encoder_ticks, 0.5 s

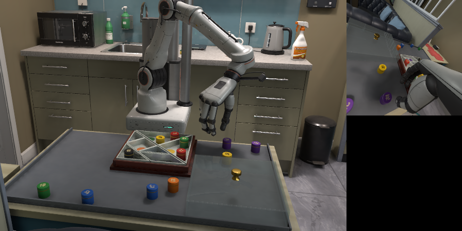R joints -56 15 104 -64 86 89, 458 341 870, 0 -2 -100, 74 -67 1, 42, tips 21 35 177, 33 98 178, 9 98 178, -14 57 94, -31 55 84. Torso joints 373. Base. Camera 1637 336 1363, -93 -13 -36, -15 99 2
1412,2214,3236,1315,3027,3064,42,21,35,177,33,98,178,9,98,178,-14,57,94,-31,55,84,373,0,0,2048

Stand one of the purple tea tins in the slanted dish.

1382,2277,3172,1324,3038,3080,43,21,34,177,33,97,178,9,98,178,-14,57,93,-30,55,85,373,0,0,2048
